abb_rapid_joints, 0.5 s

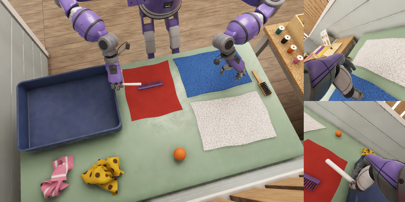R joints 37 97 -22 129 56 -50 58, 438 -352 127, 0 1 -100, 100 -10 0, 8, tips 15 34 125, 21 57 126, 4 57 125, -13 54 122. L joints 119 42 -98 112 58 -104 124, 520 198 132, 0 -1 -100, -56 -83 1, 64, tips 15 -7 125, 21 -86 126, 4 -86 125, -13 -87 121. Torso joints 403. Base. Camera 915 -310 1040, -36 9 -93, 23 97 1
T_ROB_R: MoveAbsJ [37.3,97.4,-22.3,128.9,55.5,-50.5,58.0], vmax, fine, tool0;
T_ROB_R: g_MoveTo 7.9;
T_ROB_R: Set_thumb [14.8,34.2,124.5];
T_ROB_R: Set_index [20.7,57.5,125.8];
T_ROB_R: Set_middle [4.4,56.7,125.3];
T_ROB_R: Set_ring [-12.9,54.1,121.9];
T_ROB_L: MoveAbsJ [119.2,42.1,-98.0,111.7,57.5,-103.9,123.6], vmax, fine, tool0;
T_ROB_L: g_MoveTo 64.2;
T_ROB_L: Set_thumb [14.6,-7.1,124.7];
T_ROB_L: Set_index [21.2,-86.5,125.6];
T_ROB_L: Set_middle [3.7,-86.1,125.2];
T_ROB_L: Set_ring [-12.9,-87.1,121.2];
Set_torso [403.0];
Set_base [0.0,0.0,0.0];

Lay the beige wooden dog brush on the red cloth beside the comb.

T_ROB_R: MoveAbsJ [36.3,85.7,-21.6,137.6,44.3,-64.5,64.1], vmax, fine, tool0;
T_ROB_R: g_MoveTo 0.0;
T_ROB_R: Set_thumb [13.7,52.4,117.7];
T_ROB_R: Set_index [20.2,45.4,121.5];
T_ROB_R: Set_middle [3.9,52.9,123.4];
T_ROB_R: Set_ring [-12.3,50.0,120.2];
T_ROB_L: MoveAbsJ [117.5,49.0,-97.9,97.0,57.9,-102.3,123.0], vmax, fine, tool0;
T_ROB_L: g_MoveTo 64.5;
T_ROB_L: Set_thumb [14.7,-6.9,124.7];
T_ROB_L: Set_index [21.1,-86.7,125.6];
T_ROB_L: Set_middle [3.7,-86.3,125.2];
T_ROB_L: Set_ring [-12.9,-87.3,121.2];
Set_torso [404.5];
Set_base [0.2,0.0,0.0];
